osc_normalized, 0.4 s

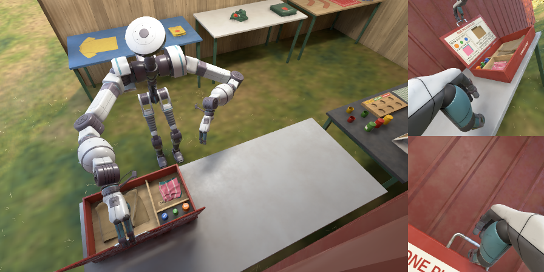R 1132 -351 515, 64 0 -77, 77 1 64, 39, tips 21 28 153, 30 88 155, 6 88 154. L 595 182 192, 16 -10 -98, -82 53 -19, 44, tips 22 -26 153, 30 -90 155, 6 -90 155. Base. Camera 1424 -182 1369, -57 25 -78, 40 92 0

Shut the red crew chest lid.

[0.038, 0.000, -0.050, 0.000, 0.000, 0.000, 0.35, 0.000, 0.000, 0.000, 0.000, 0.000, 0.000, 0.000, 0.000, 0.000, 0.000, 0.000, 0.000, 0.000, 0.000, 0.000, 0.27, 0.000, 0.000, 0.000, 0.000, 0.000, 0.000, 0.000, 0.000, 0.000, 0.000, 0.000, 0.000]
